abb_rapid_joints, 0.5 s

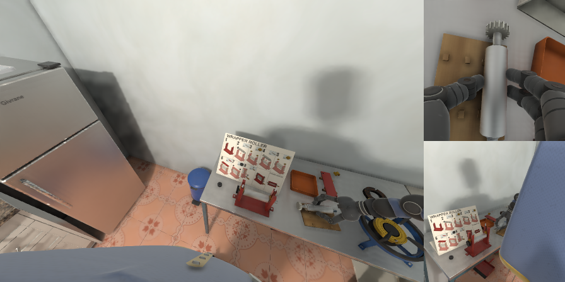R joints 77 70 -113 100 -35 16 101, 643 -413 39, 10 54 -83, 94 24 26, 31, tips 0 -26 175, 15 27 177, -15 28 177. Torso joints 872. Camera 132 22 872, 66 28 -70, 38 -92 -1
MoveAbsJ [77.1,70.0,-113.2,100.4,-35.0,15.7,100.7], vmax, fine, tool0;
g_MoveTo 31.2;
Set_thumb [0.0,-26.3,174.9];
Set_index [15.2,26.6,177.0];
Set_middle [-15.2,28.3,177.3];
Set_torso [872.3];

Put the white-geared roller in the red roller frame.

MoveAbsJ [85.0,74.9,-110.6,107.7,-43.5,15.4,106.0], vmax, fine, tool0;
g_MoveTo 16.3;
Set_thumb [0.0,2.3,161.9];
Set_index [15.2,3.3,168.9];
Set_middle [-15.2,3.8,169.0];
